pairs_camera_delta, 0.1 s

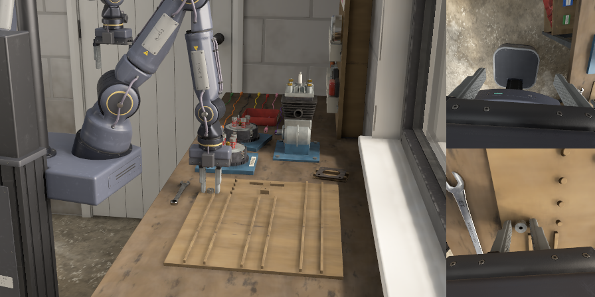R -35 110 1736, -1 95 31, 99 5 -15, 29. L -348 -266 2014, 0 95 31, 94 11 -31, 110. Base. Camera 668, 0 -95 -31

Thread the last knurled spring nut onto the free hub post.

R: position x=+0 y=+0 z=+0 rotation rx=+0.0 ry=+0.0 rz=-0.1 grip=-19 | L: position x=+0 y=+0 z=+0 rotation rx=+0.0 ry=+0.0 rz=-0.1 | base forward=+0 left=+0 turn_left=+0.0
